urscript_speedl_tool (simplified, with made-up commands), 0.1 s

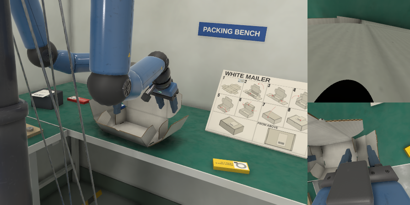R 77 346 1027, 25 85 47, 84 5 -54, 50. L -138 428 1173, 0 100 1, 83 0 -56, 0. Base. Camera 502, 2 31 95, 100 -6 0

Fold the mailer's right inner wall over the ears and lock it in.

right: speedl(in_tool([0.069, 0.200, -0.014, 0.22, 0.00, 0.22]), a=5)
right: rq_move(120)
left: speedl(in_tool([0.000, 0.000, 0.000, 0.00, 0.00, 0.00]), a=5)
left: rq_move(253)
set_base([0.000, 0.000, 0.00])
